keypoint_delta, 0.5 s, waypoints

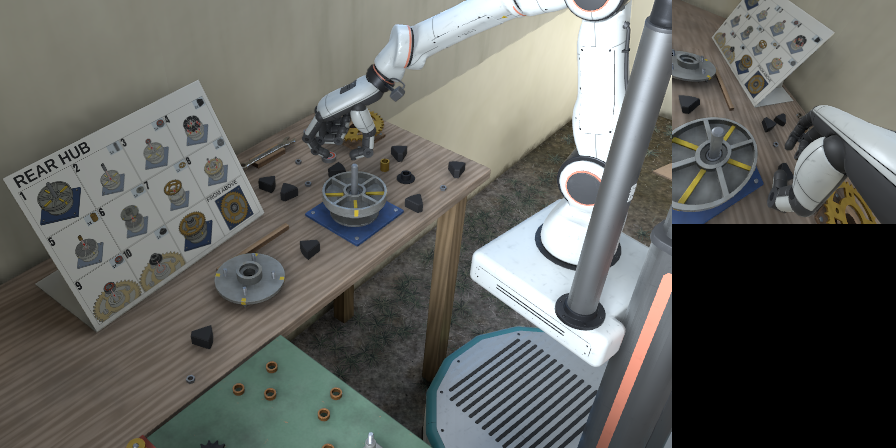R -5 887 1301, -3 100 -9, -100 -2 10, 25, tips 23 34 155, 24 98 156, 9 62 103, -14 57 89, -30 55 81. Base. Camera 957, -1 64 77, 100 1 0

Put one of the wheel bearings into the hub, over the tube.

R471527597496501523505501520t500500500i499500500m500500502r500500504l500500503 B500500500
